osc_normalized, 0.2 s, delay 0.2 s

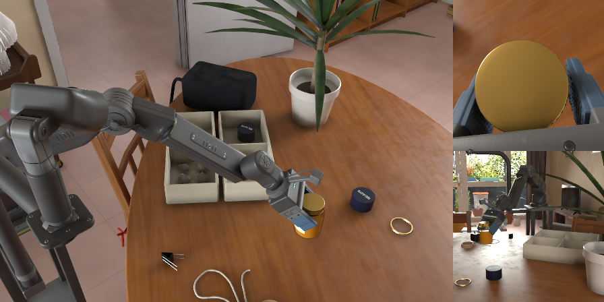R 561 -451 138, 45 -56 -70, -78 -63 0, 67. Camera -45 -888 958, 47 59 -66, 78 -62 0

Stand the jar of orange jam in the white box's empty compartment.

[-0.003, 0.026, 0.088, 0.000, 0.000, 0.000, -0.21]
